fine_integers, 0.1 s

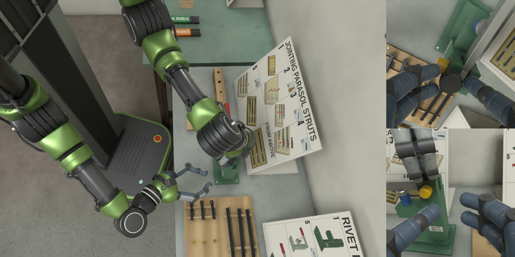R 476 -191 177, 86 49 -17, 50 -87 0, 20, tips 0 -19 145, 12 18 146, -12 18 146. L 535 -109 196, 3 -3 -100, 73 68 0, 26, tips 0 23 145, 12 -19 146, -12 -20 146. Base. Camera 469 -384 927, -9 41 -91, 96 29 4
47607,-19134,17655,-21016,-5602,-17781,2046,0,-1936,14511,1151,1839,14610,-1151,1801,14628,53545,-10934,19622,12381,28482,-266,2603,0,2348,14483,1152,-1947,14618,-1152,-1983,14585,0,0,0

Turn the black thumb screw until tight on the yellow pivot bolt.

47601,-19132,17663,-21016,-5609,-17781,2103,0,-2016,14548,1152,1850,14606,-1151,1812,14623,53613,-10966,19762,3303,30947,-339,2729,0,2332,14518,1152,-2119,14617,-1152,-2120,14634,3,-1,-2
